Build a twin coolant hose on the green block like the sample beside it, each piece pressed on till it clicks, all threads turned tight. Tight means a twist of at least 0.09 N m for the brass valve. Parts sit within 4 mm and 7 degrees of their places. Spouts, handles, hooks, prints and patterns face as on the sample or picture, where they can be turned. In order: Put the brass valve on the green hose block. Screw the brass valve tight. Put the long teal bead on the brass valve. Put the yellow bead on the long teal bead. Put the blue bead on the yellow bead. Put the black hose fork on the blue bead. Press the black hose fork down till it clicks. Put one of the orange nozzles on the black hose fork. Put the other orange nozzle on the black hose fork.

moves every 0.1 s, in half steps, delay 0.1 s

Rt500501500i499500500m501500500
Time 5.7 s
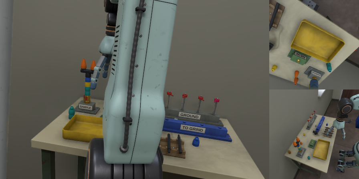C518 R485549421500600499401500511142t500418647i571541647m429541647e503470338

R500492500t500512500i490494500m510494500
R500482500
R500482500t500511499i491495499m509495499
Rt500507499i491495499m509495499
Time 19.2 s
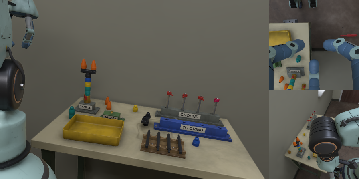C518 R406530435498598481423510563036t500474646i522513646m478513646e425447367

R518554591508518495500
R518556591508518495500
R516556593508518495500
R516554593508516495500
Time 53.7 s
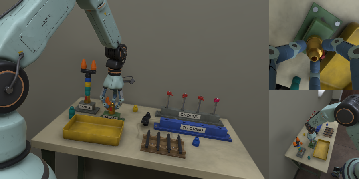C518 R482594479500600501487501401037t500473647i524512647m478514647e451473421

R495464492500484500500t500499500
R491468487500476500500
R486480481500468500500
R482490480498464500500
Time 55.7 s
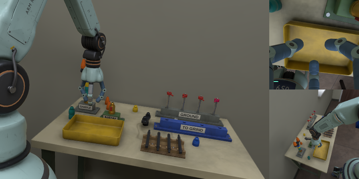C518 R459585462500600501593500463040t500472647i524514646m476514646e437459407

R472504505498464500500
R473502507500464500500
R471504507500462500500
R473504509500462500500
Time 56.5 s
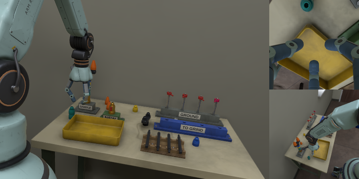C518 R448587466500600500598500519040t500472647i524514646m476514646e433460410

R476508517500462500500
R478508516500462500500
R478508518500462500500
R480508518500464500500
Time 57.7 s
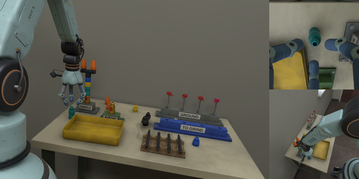C518 R437594476500600500560500580040t500472647i524514646m476514646e430466419

hold
hold
R500514500
R500530500
R500544502
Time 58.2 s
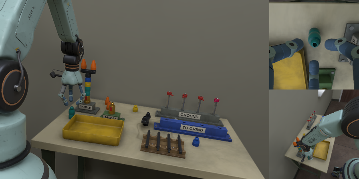C518 R436596476500600500561500580040t500472647i524514646m476514646e430468421

R500550502
R500548500
R500540500t500507500i495497500m505497500
R500528500t500503500i499499500m502499500
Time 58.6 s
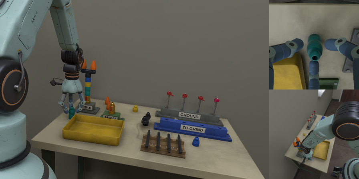C518 R436606476500600500561500580039t500472647i524514646m476514646e431473427

R500518500t500506498i493496498m507496498
R500508500t500506500i496497500m504498500
Rt500505500
Rt500503501i498498501m502499501
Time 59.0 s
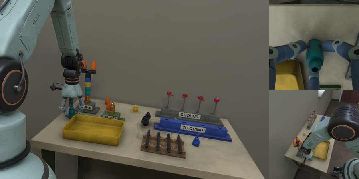C518 R436610476500600500561500580026t500480646i518511646m482510646e431475429

Rt500503500i496498500m504498500
R500498500t500505498i494496497m506497497
R500486500t500513493i485491491m515491491
R502470500t500520489i476486484m523486484
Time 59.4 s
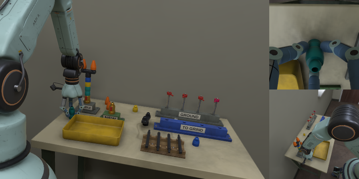C518 R436609476500600500561500580021t500483646i517509646m484509646e431474428

R516444500t500521488i474485482m525485483
R536424502t500522487i472484480m526485481
R559418502t500523487m527485481
R575422502t500524485i470483477m529484478
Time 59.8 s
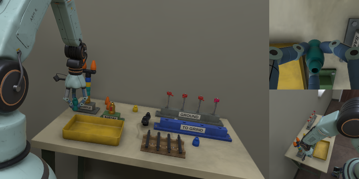C518 R444594477500600501561500580019t500484645i516509645m485509645e433467419

R587430505m529483479
R591438506i470482477
R597446506t500523486
R601456505
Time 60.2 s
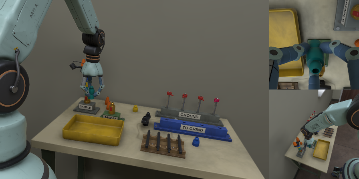C518 R463580478499600501561500580018t500484645i516509645m485509645e439464413

R599474503
R589490502
R561508502
R528520503500500498500
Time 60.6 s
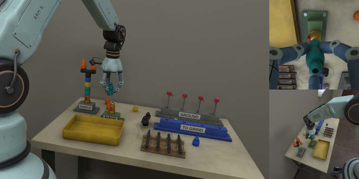C518 R481577478499600500561500580018t500484645i516509645m485509645e447466415

R508516501
hold
R500500500
hold
R500502500t500526484i467480473m532482475
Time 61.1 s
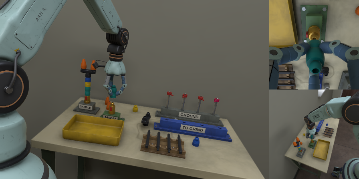C518 R483579478500600500561500580018t500484645i516509645m485509645e448468416

R500512500t500528482i465479470m534481472
R498522498
R498528498t500528481i465479469
R500528498m534480472
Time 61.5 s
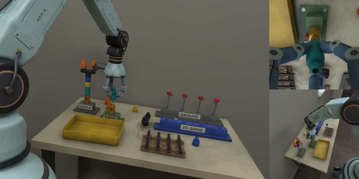C518 R482583478500600500561500580018t500484645i516509645m485509645e449469417

R500524500
R500520500
R500518500
R500516500
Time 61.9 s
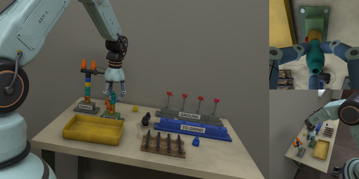C518 R482588478500600500561500580018t500484645i516509645m485509645e450471419

R500510500
R500508500
hold
hold
hold
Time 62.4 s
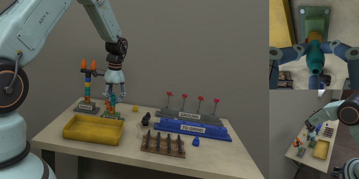C518 R482589478500600500560500580018t500485645i516509645m485509645e450471419

R500504500
R500502500
R500500500
hold
hold
R500498500
R500496500
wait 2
R500498500t500515492i480488487m519489488
R500502500t500501500i499500500m501500500
R500500500t500498500i502501500m498501500
R500496500t500496500i503502500m497502500
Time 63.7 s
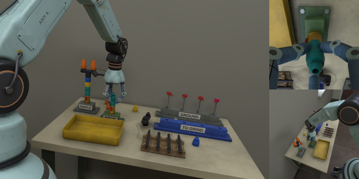C518 R482589478500600500561500580022t500483645i517510646m484510646e450471419

R500486500t500492500i505503500m494503500
R500470500t500491501i507503501m493504501
R500448500i505503501m494503501
R505436506i502501501m497501501
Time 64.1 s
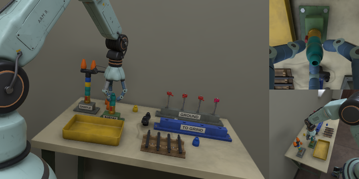C518 R483582478500600500561500580037t500474646i523514646m477514646e448468417

R519446524500500500500
R537470546502500500500
R553500565
R560524574502500500500
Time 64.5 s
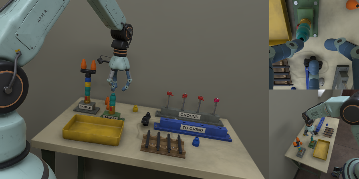C518 R490575487500600501561499580039t500473646i524514647m476514647e452472420

R561540576504500500500
R560550574
R558556570504500498500
R554562569504500498500
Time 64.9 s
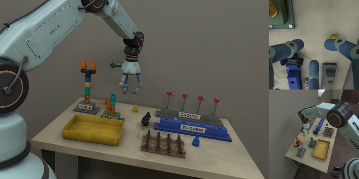C518 R503585503500600502561498580039t500473646i524514647m476514647e461491432

R547566559506500499500
R539566548
R526552531
R514536517
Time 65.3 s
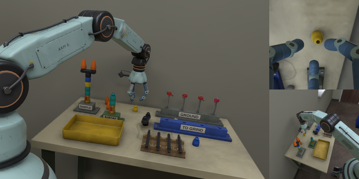C518 R511598514500600504561497580039t500473646i524514647m476514647e468511440

R505516506502500498500
hold
hold
R500510500
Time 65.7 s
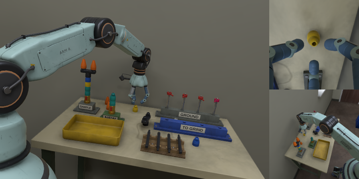C518 R511600514501600505560496580039t500473646i524514647m476514647e468512440

R498522502
R498530502
R498532502
R500532500
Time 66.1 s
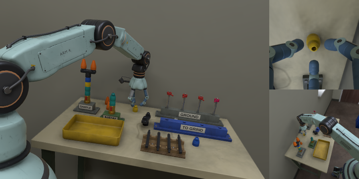C518 R511606515501600505561496579039t500473646i524514647m476514647e468516441

R500526500t500505500i495497500m505497500
R500518500t500502500i498499499m502499499
R500512500t500505498i492496497m507496497
Rt500504500i496497500m504498500
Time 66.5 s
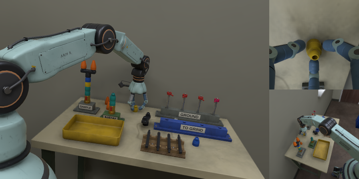C518 R511610515501600505561496579031t500476646i520512646m480512646e469518442

Ri497498501m502499501
Ri499499501m501499501
Rt500503501i497498501m503498501
R500498500t500504500i497498500m504498500
R500488500t500507497i491495495m509495496
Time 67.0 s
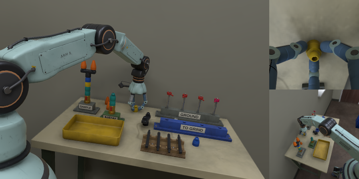C518 R511610515501600505561496579024t500480647i517510647m482510647e469518442

R498474498t500516491i479488486m520489487
R493448491t500522487i471483479m528484480
R484426480t500523486i471483478m528484478
R472414465t500523486i470483477m529483478
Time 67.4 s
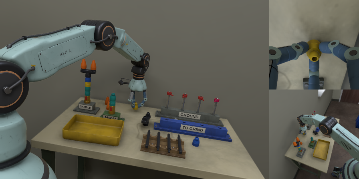C518 R510602514501600505560495579019t500482645i515508646m484509646e467508439

R463414454t500523486
R458420448m529483478
R454424443
R451430439
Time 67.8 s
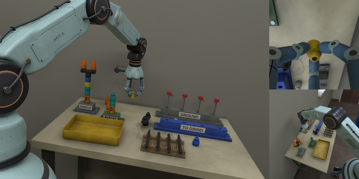C518 R502584503501600506561495579019t500483645i515509646m485509645e459486429

R449434435
R447438433
R445446434
R449460435
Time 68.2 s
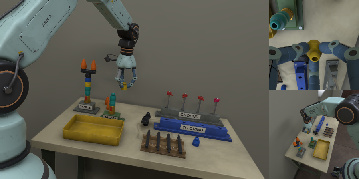C518 R491570489501600506561495579019t500483645i515509646m485509645e450468416

R453478441
R470500461
R486514483
R495514494
